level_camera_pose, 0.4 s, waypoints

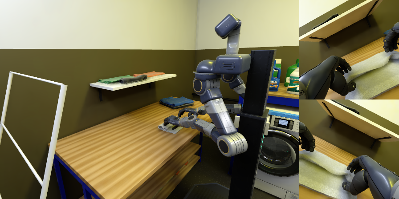R 250 516 1204, -56 82 16, -63 -54 56, 39, tips 15 20 124, 21 74 125, 4 73 125, -12 73 121, -29 74 109. L 141 516 1073, -26 82 51, 67 54 -51, 39, tips 15 -20 124, 21 -74 125, 4 -73 125, -12 -73 122, -27 -75 110. Base. Camera 1354, -1 28 96, 100 3 0
R562629551444582516437446556039t500500500i500500500m500500500r500500500l500500500 L535629518474582551567554449039t500500500i500500500m500500500r500500500l500500500 B500500500

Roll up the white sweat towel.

R561621552477597491419486557038t500499500l500502500 L534621519505597524572513431039l500499500
